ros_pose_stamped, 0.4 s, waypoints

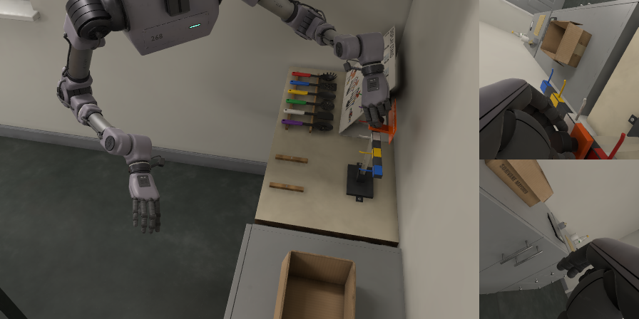R 368 -282 115, 34 -40 -85, 94 4 35, 96, tips 15 -12 123, 26 105 124, 5 106 125, -16 106 122, -40 102 103. L 516 442 288, 35 30 -89, -63 78 2, 23, tips 15 -29 124, 22 -67 125, 5 -67 125, -11 -40 61, -27 -37 56. Base. Camera 1154 -419 1148, -60 35 -72, 51 86 -1
right_pose: {position: {x: 0.3680, y: -0.2824, z: 0.1148}, orientation: {x: 0.691, y: 0.670, z: -0.019, w: 0.269}}
right_gripper: {position: 0.0960}
right_thumb: {thumb_x: 0.0150, thumb_y: -0.0121, thumb_z: 0.1231}
right_index: {index_x: 0.0259, index_y: 0.1054, index_z: 0.1244}
right_middle: {middle_x: 0.0050, middle_y: 0.1063, middle_z: 0.1253}
right_ring: {ring_x: -0.0161, ring_y: 0.1062, ring_z: 0.1217}
right_little: {little_x: -0.0397, little_y: 0.1020, little_z: 0.1032}
left_pose: {position: {x: 0.5157, y: 0.4425, z: 0.2883}, orientation: {x: -0.322, y: 0.917, z: 0.087, w: 0.220}}
left_gripper: {position: 0.0234}
left_thumb: {thumb_x: 0.0154, thumb_y: -0.0289, thumb_z: 0.1240}
left_index: {index_x: 0.0223, index_y: -0.0673, index_z: 0.1250}
left_middle: {middle_x: 0.0050, middle_y: -0.0673, middle_z: 0.1248}
left_ring: {ring_x: -0.0114, ring_y: -0.0400, ring_z: 0.0613}
left_little: {little_x: -0.0270, little_y: -0.0373, little_z: 0.0561}
base: {forward: 0.0000, left: 0.0000, turn_left: 0.000}

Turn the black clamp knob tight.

right_pose: {position: {x: 0.3683, y: -0.2834, z: 0.1149}, orientation: {x: 0.691, y: 0.670, z: -0.020, w: 0.270}}
left_pose: {position: {x: 0.5167, y: 0.4444, z: 0.2884}, orientation: {x: 0.061, y: 0.971, z: -0.012, w: 0.231}}
left_gripper: {position: 0.0089}
left_thumb: {thumb_x: 0.0164, thumb_y: -0.0437, thumb_z: 0.1196}
left_index: {index_x: 0.0213, index_y: -0.0588, index_z: 0.1230}
left_middle: {middle_x: 0.0050, middle_y: -0.0589, middle_z: 0.1224}
left_ring: {ring_x: -0.0114, ring_y: -0.0405, ring_z: 0.0580}
left_little: {little_x: -0.0271, little_y: -0.0378, little_z: 0.0534}
